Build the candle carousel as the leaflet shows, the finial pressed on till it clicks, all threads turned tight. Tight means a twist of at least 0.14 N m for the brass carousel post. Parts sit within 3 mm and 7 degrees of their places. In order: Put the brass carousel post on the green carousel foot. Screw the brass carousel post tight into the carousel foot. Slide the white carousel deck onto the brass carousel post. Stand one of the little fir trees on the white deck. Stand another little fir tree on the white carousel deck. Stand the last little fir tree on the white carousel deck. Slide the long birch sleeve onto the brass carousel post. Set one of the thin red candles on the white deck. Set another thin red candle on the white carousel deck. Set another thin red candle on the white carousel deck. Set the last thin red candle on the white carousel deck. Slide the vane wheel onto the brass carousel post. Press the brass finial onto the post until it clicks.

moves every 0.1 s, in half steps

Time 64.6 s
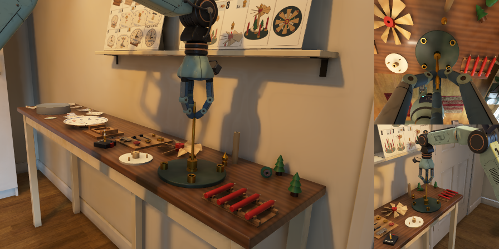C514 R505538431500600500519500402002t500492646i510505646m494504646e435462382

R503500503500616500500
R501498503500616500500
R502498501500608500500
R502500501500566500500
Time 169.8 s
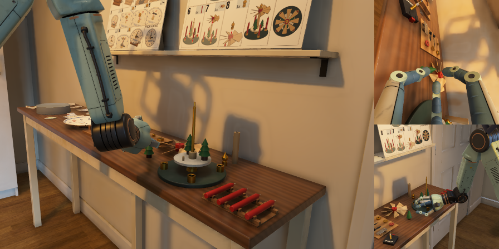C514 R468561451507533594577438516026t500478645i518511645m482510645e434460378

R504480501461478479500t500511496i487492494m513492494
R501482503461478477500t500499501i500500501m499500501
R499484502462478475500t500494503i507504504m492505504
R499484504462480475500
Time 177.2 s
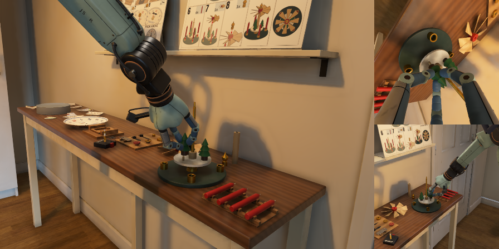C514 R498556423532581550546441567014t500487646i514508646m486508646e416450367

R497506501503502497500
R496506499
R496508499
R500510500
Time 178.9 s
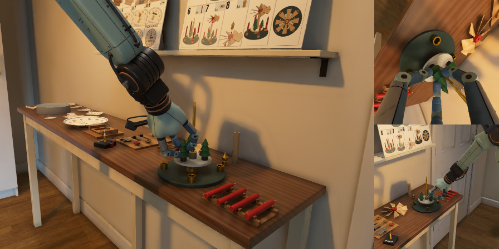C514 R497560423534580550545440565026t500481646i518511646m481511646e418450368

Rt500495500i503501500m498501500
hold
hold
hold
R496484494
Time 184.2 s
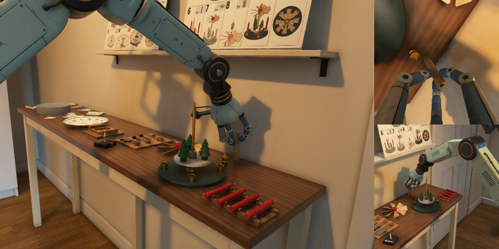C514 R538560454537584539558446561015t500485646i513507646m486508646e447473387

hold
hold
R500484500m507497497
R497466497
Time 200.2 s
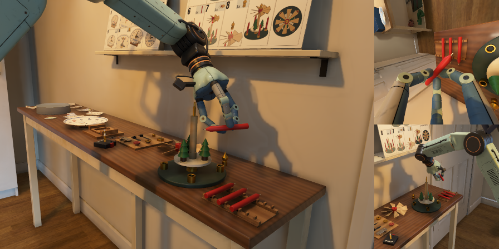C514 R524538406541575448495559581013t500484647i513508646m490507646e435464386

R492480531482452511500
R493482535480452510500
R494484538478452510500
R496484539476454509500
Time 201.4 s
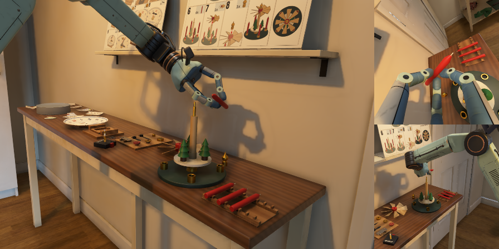C514 R520528430574554460438578491013t500484647i513508646m490507646e427462391

R486496531457468496500
R483500532457470497500
R483508532457470496500
R484516530459470497500
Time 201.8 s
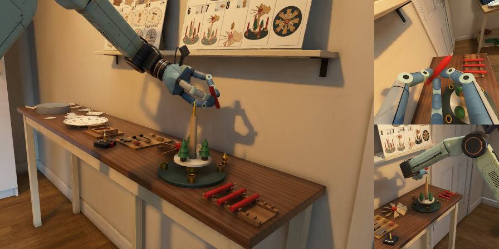C514 R517528438584539463447570452013t500484647i513508646m490507646e425464395

R482524528456470498500
R481532525456470500500
R479540525457470503500
R478548522457468503500
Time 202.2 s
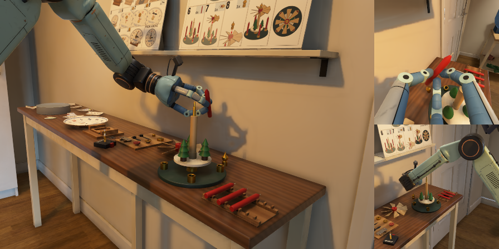C514 R513534444592528472461548421013t500484647i513508646m490507646e425466398

R477556520456468505500
R476562515458470505500
R474568510460470506500
R472572508462472507500
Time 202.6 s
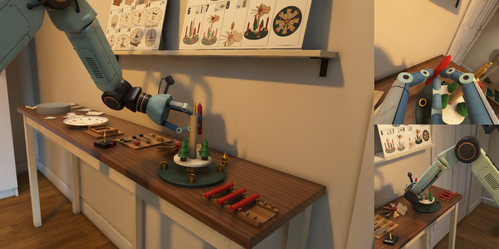C514 R507548448596525486481518403013t500484647i513508646m490507646e425469403

R475568505468476507500
R485554501479486506500
R494534500491494503500
R500520500
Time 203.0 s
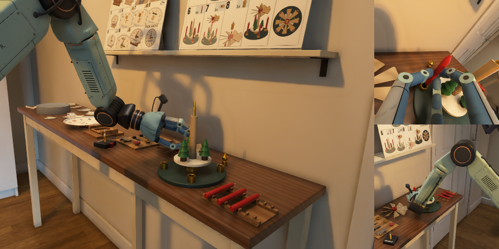C514 R504559449596526493493501400013t500484647i513508646m490507646e426473406

R501510498
hold
R500500500
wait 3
R499500502
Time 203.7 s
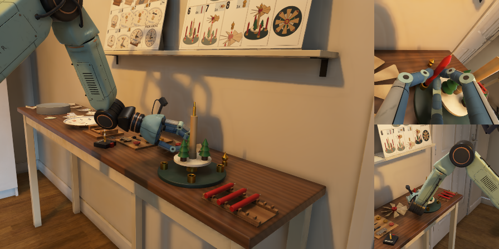C514 R504561449596527493493501400013t500484647i513508646m490507646e426474407

hold
R501502504
R501502504497500501500
R501504503
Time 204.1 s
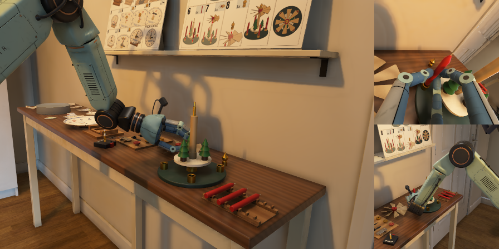C514 R504561450596527493493500400013t500484647i513508646m490507646e426474407

R500508500
R500512500
R500512500
R500512500
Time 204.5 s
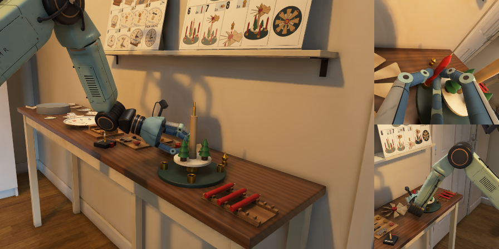C514 R504563450596527493493500400013t500484647i513508646m490507646e427475408

R500512500
R500510500
R500510500
R500510500
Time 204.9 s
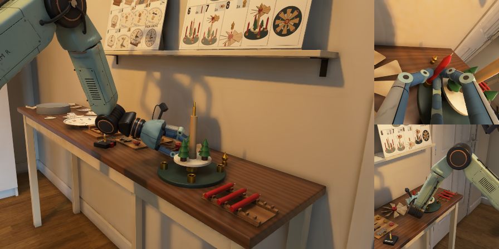C514 R504566450596527493493500400013t500484647i513508646m490507646e427477410

hold
hold
Rt500505498i499497499m500497499
Rt500502500i500499500m500499500
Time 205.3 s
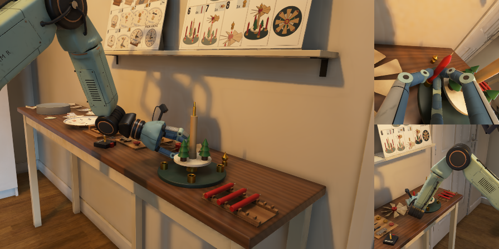C514 R504566450596527493493500400013t500484647i513508646m490507646e427477410

Rt500499500i501501500m499501500
Rt500497500i503502500m497502500
R500500500t500495499i505502500m495503500
Rt500494499i506502500m492504500
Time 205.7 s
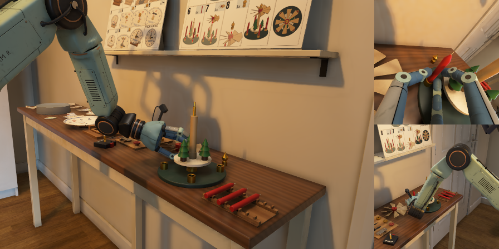C514 R504566450596527493493500400021t500480647i517510646m487509646e427477410

Rt500497499i503501500
Rt500499500
hold
Rm499500500
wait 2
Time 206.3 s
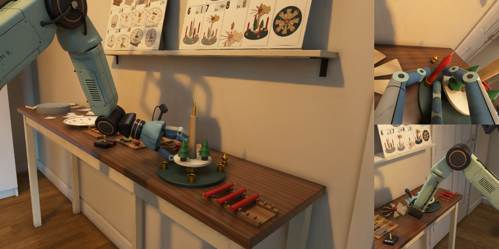C514 R504566450596527493493500400028t500477647i519511646m481511646e427477410

R483496501502502501500i501500500m499500500
R466490500504502499500
R460486493511508497500
R459482484523516495500
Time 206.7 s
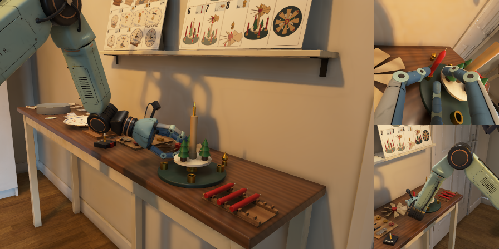C514 R497564449596527491488507401029t500477647i519511646m481511646e424475410

R459482476532524492500
R464482469537528489500
R469484465540528486500
R474486462543530485500
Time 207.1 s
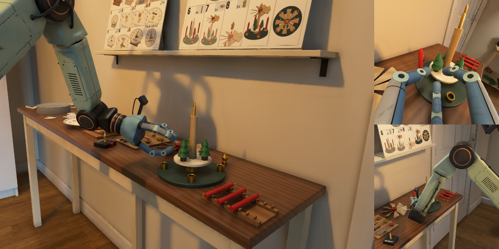C514 R489560441595522479472537411029t500477647i520511646m481511646e421473409

R477488461542530486500
R481490460540530486500
R485494457539532483500
R490496455540532481500
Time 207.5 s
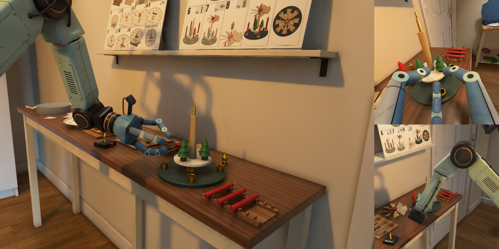C514 R485558432591520465460565436029t500477647i520511646m481511646e420472409

R494498454540532481500
R497500451539532483500
R499502451537532483500
R503502453535534482500
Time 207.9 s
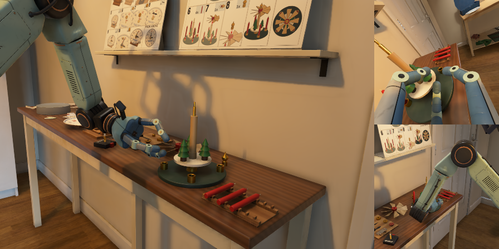C514 R484558421584521450459586469029t500477647i520511646m481511646e421472408

R507504454535536482500
R506502456535536482500
R505500458533536481500
R506500462533536481500
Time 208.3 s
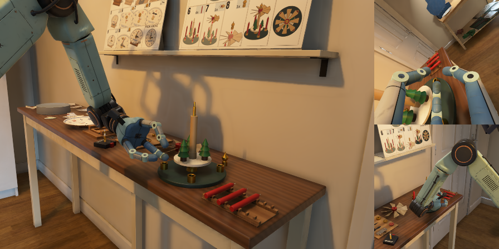C514 R485559410571526435468595503029t500477647i520511646m481511646e424472406

R508500463534536480500
R509498465532538479500
R509498467530538480500
R510498470529538482500
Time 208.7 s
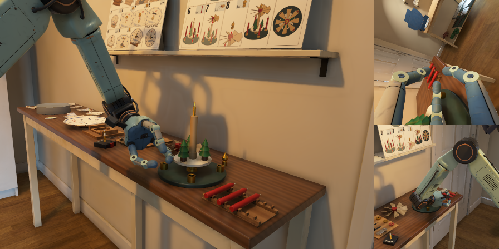C514 R487559402556533424488594533029t500477647i520511646m481511646e428471403

R510496470530540480500
R512496470530540480500
R511496472528540480500
R512494475526540479500
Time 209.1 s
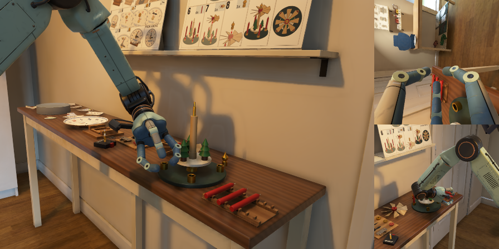C514 R488558396537544418516584552029t500477647i520511646m481511646e431469398

R514494477526540479500
R514496477526540479500
R514496477524542478500
R515494480524542478500
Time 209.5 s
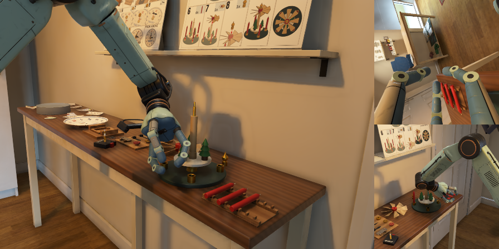C514 R491557391519555419546568557029t500477647i520511646m481511646e434468394

R516494482524542478500
R518494485522542478500
R519496487520542477500
R521496488520544477500
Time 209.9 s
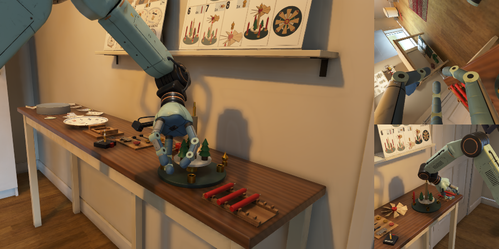C514 R494557388504566425574549547029t500477647i520511646m481511646e437467389

R523496488519544479500
R524496491518544478500
R527498494517546480500
R528498497517546480500
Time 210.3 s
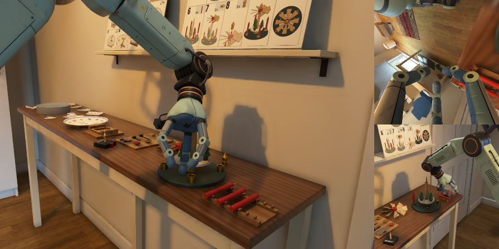C514 R500556386491576436593530523029t500477647i520511646m481511646e441467386

R530500499515546480500
R531500502513548481500
R532502504513548481500
R534504507514546482500
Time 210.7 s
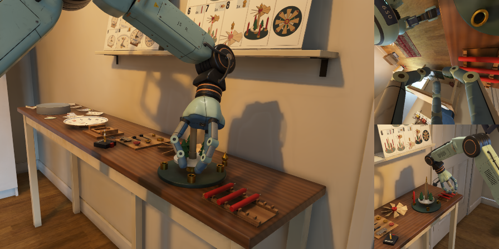C514 R506557387482584449598515490029t500477647i520511646m481511646e446470383

R532502511514546482500
R531504514513546481500
R532504517513548481500
R534504519513548481500
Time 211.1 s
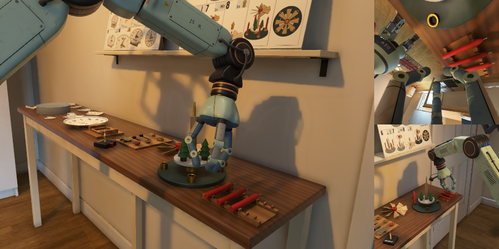C514 R513558391479591465590504456029t500477647i520511646m481511646e451472381

R534506519512546483500
R534508519513544485500
R529514516511538487500
R521522513508530490500
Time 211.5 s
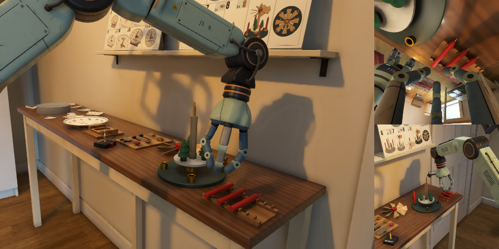C514 R520560395480596479572500431029t500477647i520511646m481511646e455475379

R512524508506516496500
R505524504503506497500
R500518500501502498500
R500510500
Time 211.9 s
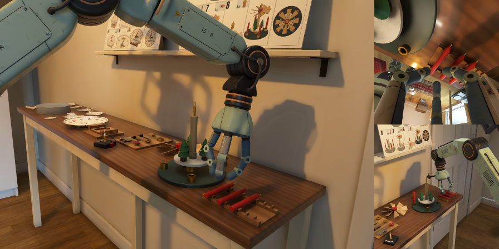C514 R521565396481597482568500427029t500477647i520511646m481511646e456477379

R500504500
hold
hold
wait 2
R500510500i499500500
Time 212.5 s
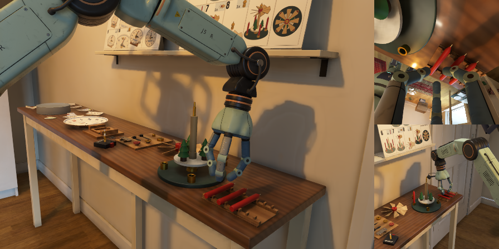C514 R521565396481597482568500427029t500477647i520511646m481511646e456477379

R500522500
R500530500
R500534500
R500530500
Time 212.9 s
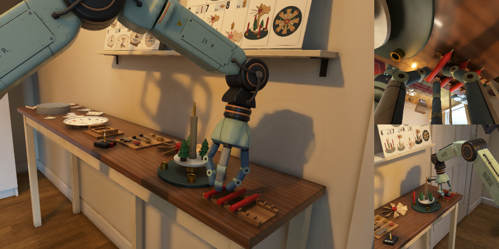C514 R521572396481596482568500427029t500477647i519511646m481511646e458479380

R500520500
R500510500
hold
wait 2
Rt500505500i496498500m504498500
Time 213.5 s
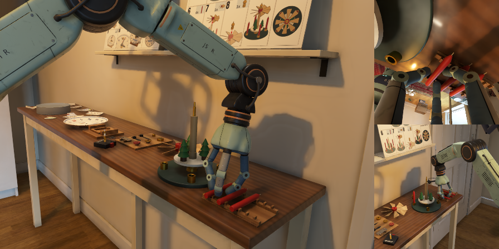C514 R521574396481597482568500427028t500477647i519511646m481511646e458480380

hold
Rt500505500i496498500m504498500
Rt500505500i496497500m504498500
Rt500505500i496497500m504498500
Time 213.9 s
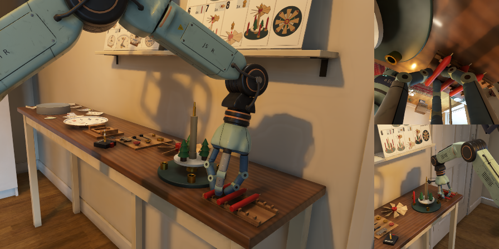C514 R521574396481597482568500427019t500483647i515509647m485509646e458480380

Rt500499500i501500500m504497500
Rt500499499m504497500
Rt500505498i495496497m503498498
Rt500509497i492495497m503498497
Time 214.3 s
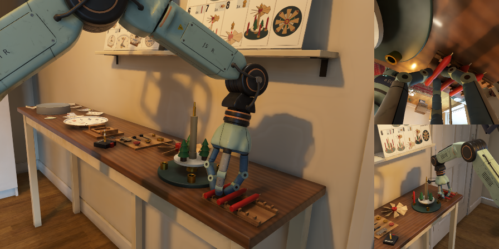C514 R521574396481597482568500427016t500483647i515509647m488507647e458480380

Rt500508498
Rt500506498i496495498m502497498
Rm502496499
hold
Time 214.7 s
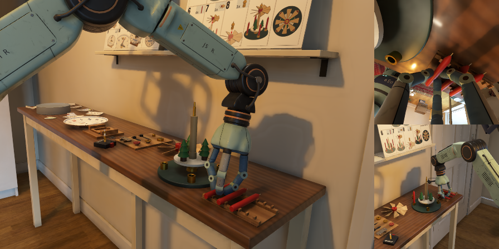C514 R521574396481597482568500427013t500485647i512509646m489508646e458480380

hold
R500484500
R500466500503498499500
R501460504511496499500i498494498m501496498
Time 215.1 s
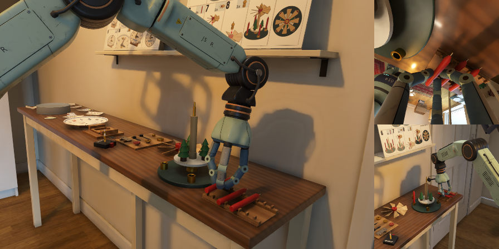C514 R521569397482597484569501428013t500485647i512509646m489508646e457478380

R503464511519492500500
R507472517528486497500
R508480521536482493500i498495498m500496499
R508482526543482491500
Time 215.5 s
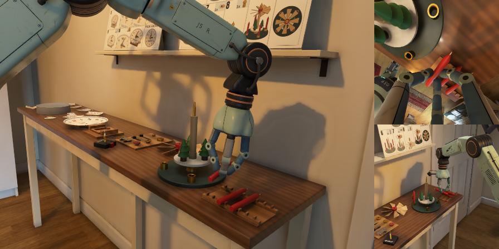C514 R522564401486599505577514438013t500484647i512508646m489508645e454473376

R510484528547480490500
R510486528548478488500
R510486528548478488500
R507488530546480488500
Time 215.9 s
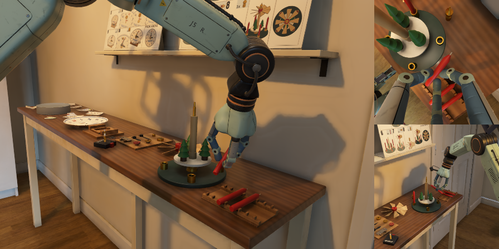C514 R524560409490592537587526458013t500484647i512508646m489508645e452470371

R507490530547480486500
R507490530547480484500
R505490529547482484500
R505492531548482482500
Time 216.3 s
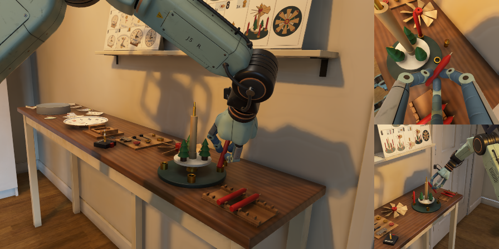C514 R526558417493574566595526481013t500484647i512508646m489508645e454470368

R503494530549482480500
R503494530548484482500
R500494532548484482500
R501496530547484479500
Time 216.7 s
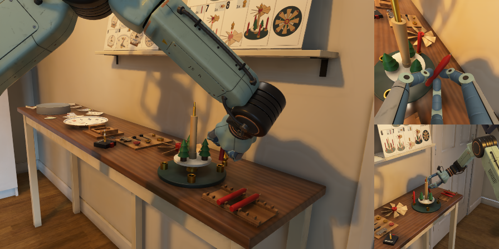C514 R526556424492548587599515501013t500484647i512508646m489508645e460475366

R500500525542488480500t500507497i499495499m500496500
R500506519533492483500
R498514514525494489500
R498520508515496494500
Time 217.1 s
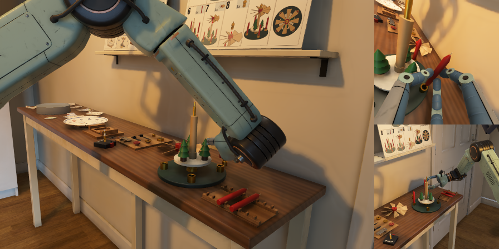C514 R526557428490528596600503509013t500484647i512508646m489507646e466483366

R499524504
R499518502
R500510500
hold
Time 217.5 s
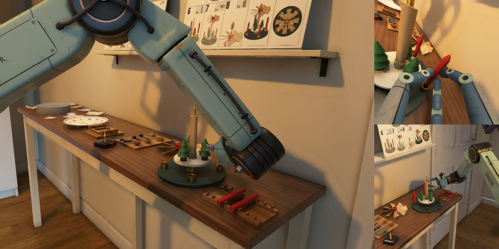C514 R526560429490527596599502510013t500484647i512508646m489507646e468485366

R500502500
hold
R500500500
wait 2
R500502500
R500506500503500499500
R498508499
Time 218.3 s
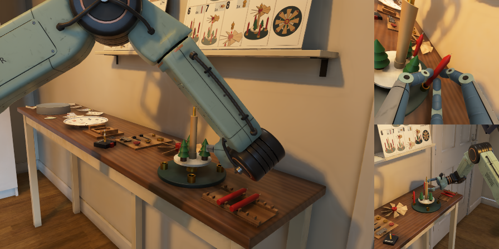C514 R526561429490526596600502510013t500484647i512508646m489507646e469486366

R498510499
R498510499
R500510500
R500510500
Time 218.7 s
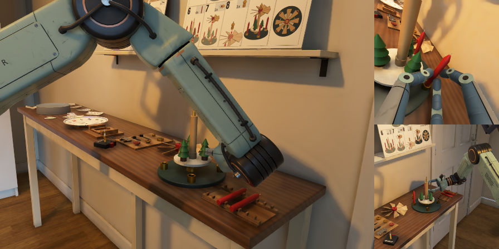C514 R526563429490526596600502510013t500484647i512508646m489507646e469487367

R500512500
R500512500
R500510500
R500510500
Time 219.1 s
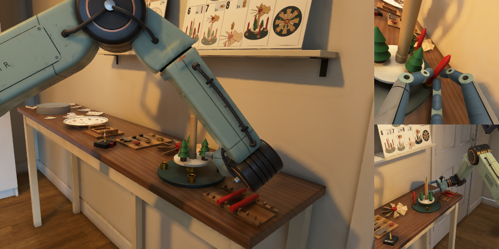C514 R526565429490526596600502510013t500484647i512508646m489507646e470489367

R500512500
R500510500
hold
R500500500
